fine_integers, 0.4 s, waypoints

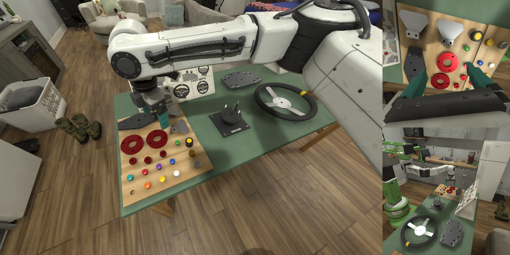R 843 162 118, 0 0 -100, -93 -38 0, 94. Base. Camera 512 166 443, 58 -24 -78, -39 -92 0
84333,16208,11828,26067,-17494,-13,9400,0,0,0

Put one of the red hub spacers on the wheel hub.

83389,18173,4400,27193,-15641,-48,9400,24,-16,2
